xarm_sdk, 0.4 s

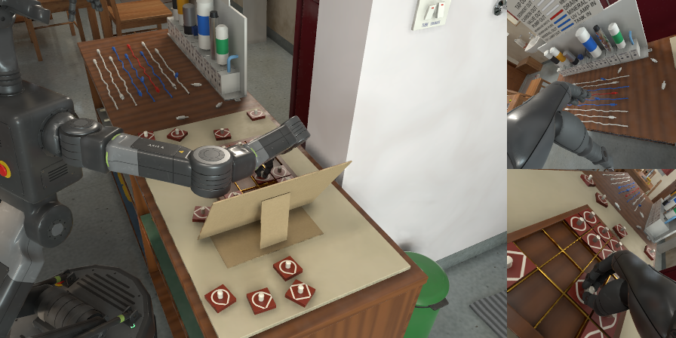R 445 -501 52, -1 0 -100, 33 94 0, 3, tips 14 37 124, 23 53 124, 5 58 124, -10 43 56, -22 42 51. L 468 185 414, 0 0 -100, -100 0 0, 96, tips 15 12 123, 21 -106 124, 4 -106 125, -13 -107 122, -28 -104 102. Base. Camera -522 -1042 926, 68 40 -61, 52 -86 1
right.set_servo_cartesian([445.4, -500.6, 52.3, -179.7, -0.5, 160.5])
right.set_gripper_position(30)
right.move_thumb(14.5, 37.2, 123.6)
right.move_index(23.4, 53.3, 124.3)
right.move_middle(5.5, 57.6, 124.1)
right.move_ring(-10.3, 42.8, 56.0)
right.move_little(-22.0, 41.8, 50.8)
left.set_servo_cartesian([468.0, 184.9, 413.6, 179.9, -0.1, -90.0])
left.set_gripper_position(850)
left.move_thumb(15.1, 12.0, 123.1)
left.move_index(21.1, -105.7, 124.2)
left.move_middle(4.0, -106.2, 125.3)
left.move_ring(-12.5, -106.9, 121.5)
left.move_little(-28.1, -104.4, 102.2)
base.move(0.0, 0.0, 0.0)

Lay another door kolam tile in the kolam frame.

right.set_servo_cartesian([444.3, -500.5, 51.7, -180.1, -0.3, 160.5])
right.set_gripper_position(71)
right.move_thumb(14.3, 34.1, 123.8)
right.move_index(23.6, 56.1, 124.4)
right.move_middle(5.4, 60.1, 124.3)
right.move_ring(-10.6, 42.3, 55.7)
right.move_little(-21.6, 41.8, 50.7)
left.set_servo_cartesian([468.4, 184.9, 413.5, 179.9, -0.1, -90.0])
base.move(0.1, 0.0, 0.0)
